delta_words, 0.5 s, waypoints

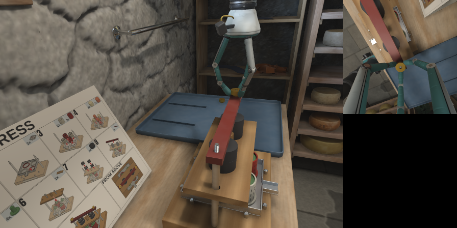R 165 222 579, 1 100 0, -22 0 98, 22, tips 0 -17 198, 18 7 199, -12 11 198. Base. Camera 453, -3 43 90, 100 6 0

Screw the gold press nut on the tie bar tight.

R left 2 up 2 ccw 28 open 6t500496500i504501500m497502500 B501500500
